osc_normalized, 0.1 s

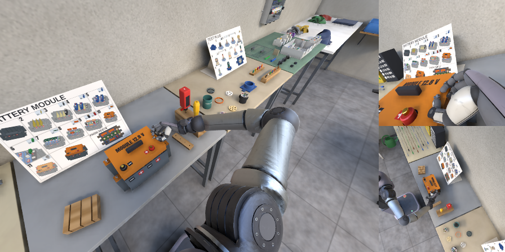R 468 -245 137, 12 93 -34, 99 -12 0, 8, tips 15 25 90, 15 55 92, 5 36 62, -8 34 55. Base. Head -48 49. Camera 102 -61 644, 44 -49 -75, -75 -66 0

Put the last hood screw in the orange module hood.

[0.000, 0.000, 0.000, 0.000, 0.000, 0.000, 0.95, 0.000, 0.000, 0.000, 0.000, 0.000, 0.000, 0.000, 0.000, 0.000, 0.000, 0.000, 0.000, 0.000, 0.000, 0.000, 0.000, 0.000]
